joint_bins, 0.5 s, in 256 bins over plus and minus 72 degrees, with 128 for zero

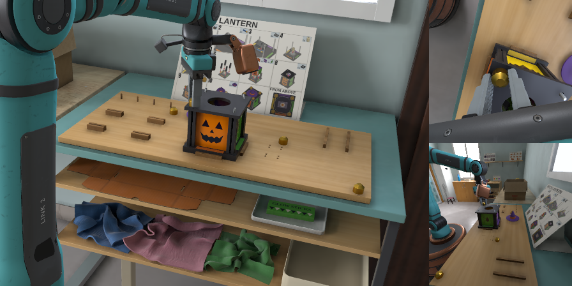R joints 5 1 104 0 75 48, 658 -52 158, 1 0 -100, 80 60 1, 24. Camera -422 -457 607, 86 27 -44, 33 -94 7

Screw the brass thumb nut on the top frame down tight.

128 128 128 128 128 233 0
